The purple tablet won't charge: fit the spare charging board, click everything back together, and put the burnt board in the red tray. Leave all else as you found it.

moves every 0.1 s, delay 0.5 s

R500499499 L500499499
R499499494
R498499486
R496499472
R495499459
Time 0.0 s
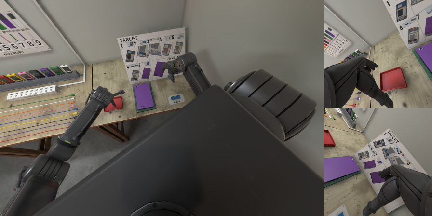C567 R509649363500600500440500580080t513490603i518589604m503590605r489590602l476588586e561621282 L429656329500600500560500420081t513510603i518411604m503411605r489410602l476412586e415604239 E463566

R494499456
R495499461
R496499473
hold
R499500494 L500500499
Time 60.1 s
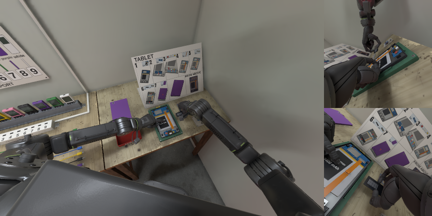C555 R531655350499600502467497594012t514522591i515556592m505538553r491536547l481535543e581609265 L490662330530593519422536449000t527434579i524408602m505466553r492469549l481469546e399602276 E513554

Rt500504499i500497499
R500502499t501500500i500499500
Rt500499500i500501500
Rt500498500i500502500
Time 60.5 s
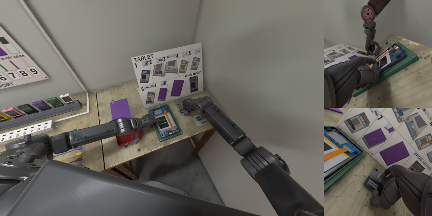C555 R536662356499600503469497595012t514522591i515556592m505538553r491536547l481535543e578609267 L490662330530593519422536449000t527434579i524408602m505466553r492469549l481469546e399602276 E513554

Rt500497500i500502500
Rt500496500i500503500
hold
Ri500502500
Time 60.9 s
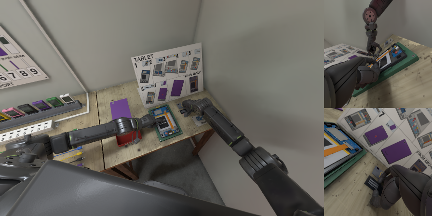C555 R536663356499600503469497595012t514522591i514556592m505538553r491536547l481535543e578609267 L490662330530593519422536449000t527434579i524408602m505466553r492469549l481469546e399602276 E513554

Rt500498501 Li497519504
hold
Rt499498501
hold
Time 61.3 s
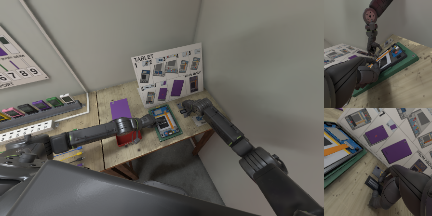C555 R536664356499600503469497595016t514519590i514558592m505538553r491536547l481535543e578610267 L490662330530593519422536449000t527434579i524408602m505466553r492469549l481469546e399602276 E513554

hold
R500495500
R500490499e506496502
R496480493t500501500m500500501r500499501l500500501
R491474484500499500500t501503499i500497500m500499509r501497509l501498507
R484476471t501509499i500495500
R478482459500498500500t501511500i500495500 Li498519505
R474489450500498500500i501495500
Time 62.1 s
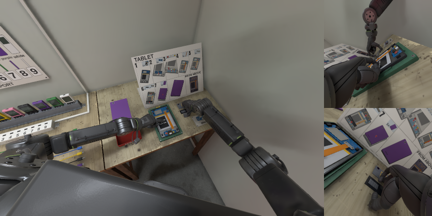C555 R536663356499600503469497595019t513517591i514560592m505538553r491536547l481535543e578609267 L490662330530593519422536449000t527434579i524408602m505466553r492469549l481469546e399602276 E513554

R472495447500497501500t500502500m500500501
R472499447t500496499i501497499r500501499
R473501450500498501500i500498500r500501500 Li498519504
R478504460500498500500t500501500i500498500
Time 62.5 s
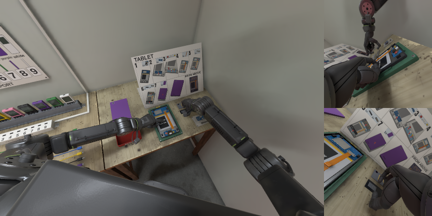C555 R533655350499600503468496595012t514521591i514556592m505537561r492533554l482533549e582610263 L490662330530593519422536449000t527434579i524408602m505466553r492469549l481469546e399602276 E513554

R484507471
R491507483t500504500 Li498520504
R496504492t500500499i500498499 L499507499
Rt500502498i500496498m500500499r500500499l500500499
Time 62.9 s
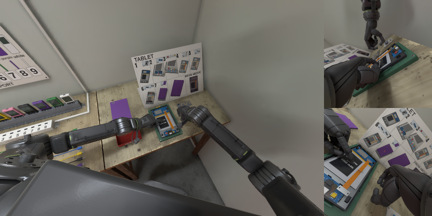C555 R525653335499600504466496594006t514526591i515553592m505537562r492533555l482533550e584614256 L490662330530593519422536449000t527434579i524407602m505466553r492469549l481469546e399602276 E513554

Rt500499500i500499500m499500500r500499500l501500500
Rt500502499i500498499r500500499l500500499
Rt500501501i500502501m500500501r500500501l500500501
hold
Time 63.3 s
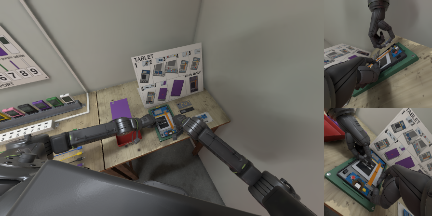C555 R519655324499600504464496593004t514527591i515551592m505537562r492534555l482533550e583618249 L490662331530593519422536449000t527434579i524408602m505466553r492469549l481469546e399602277 E513554

hold
Li499519504
hold
hold
R500504500
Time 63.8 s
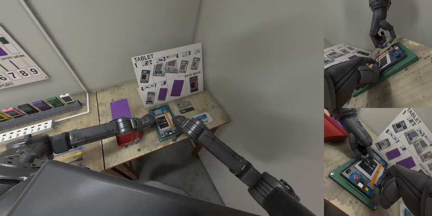C555 R518655324499600504464496593002t514528590i515549591m505536562r492534555l482533550e583618249 L490662331530593519422536449000t527434579i524408602m505466553r492469549l481469546e399602276 E513554

R501508500
R501510499
R501510499 Li498519505
hold
Li497519505
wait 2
